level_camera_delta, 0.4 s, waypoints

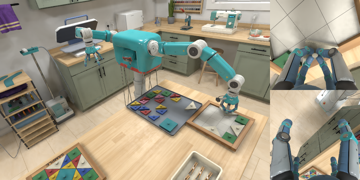R -365 469 1129, 0 100 0, 68 0 -73, 126, tips 0 -73 123, 72 0 123, 0 72 123, -72 0 123. L 526 727 761, 1 100 1, -81 0 58, 13, tips 0 13 123, 13 0 123, 0 -14 122, -13 0 123. Base. Camera 766, -5 56 83, 100 10 0

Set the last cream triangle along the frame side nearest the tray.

R500500500 L480469509500491500511t500506500i507500500m500494500r495500500 B500500500
